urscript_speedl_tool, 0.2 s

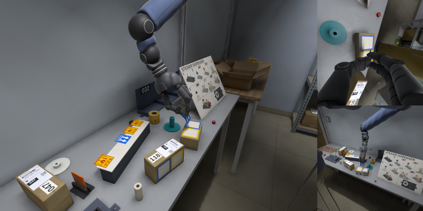R 97 317 569, 51 84 -19, 79 -54 -30, 0, tips 0 -9 176, 15 8 178, -15 8 178. Base. Camera 458, -1 45 89, 100 3 0

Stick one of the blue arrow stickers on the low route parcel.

speedl(in_tool([0.133, 0.064, 0.122, -0.12, -0.02, -0.06]), a=5)
rq_move(255)
set_thumb([0.000, 0.000, 0.000])
set_index([0.000, 0.000, 0.000])
set_middle([0.000, 0.000, 0.000])
set_base([0.000, 0.000, 0.00])
